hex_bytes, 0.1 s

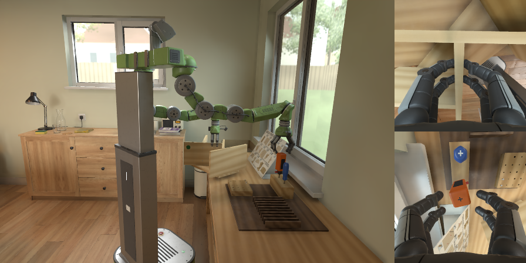R 511 382 1308, -1 100 0, -100 -1 -1, 62, tips 19 -39 146, 18 39 147, -18 39 147, -18 -39 147. L 136 439 1634, 0 100 0, -14 0 -99, 8, tips 18 10 146, 18 -14 146, -18 -14 147, -18 10 146. Base. Camera 1362, 0 20 98, 100 -1 0

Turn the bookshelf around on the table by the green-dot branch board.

8008008008008008008158008008008008008008008008008008008008007F17FA80B808746FFF800800800800800800800800800800800800800800800
